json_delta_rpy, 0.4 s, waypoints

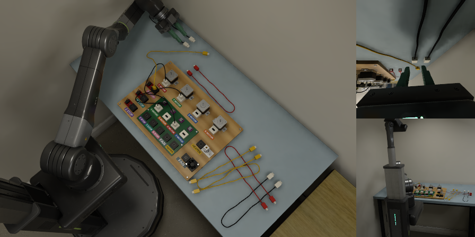R 766 200 47, 17 -72 -67, 97 23 0, 31. Base. Camera 230 -498 1237, 20 32 -93, 74 -67 -7

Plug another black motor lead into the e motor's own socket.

{"arm": {"position": {"x": 2.1, "y": -16.1, "z": -24.8}, "rotation": {"roll": 0.0, "pitch": 0.4, "yaw": 0.0}, "grip": 0.30}, "base": {"forward": 0.1, "left": 0.0, "turn_left": 0.0}}
